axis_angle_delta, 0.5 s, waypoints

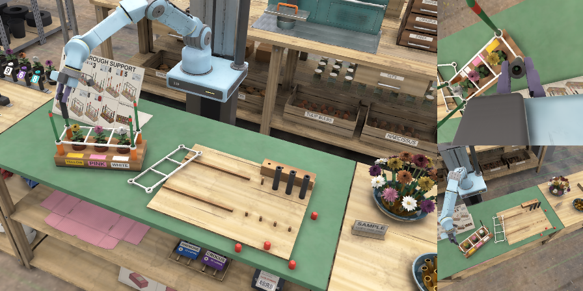R 746 -226 242, 56 -8 -82, -14 -99 0, 21. Base. Camera 1702 762 1064, -73 -27 -63, -39 92 5

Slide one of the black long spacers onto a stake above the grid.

position: 0.0 -0.1 -4.1; rotation: -0.36 -0.71 -0.61 0.1; gripper: 3.2
base: 0.0 0.0 0.0
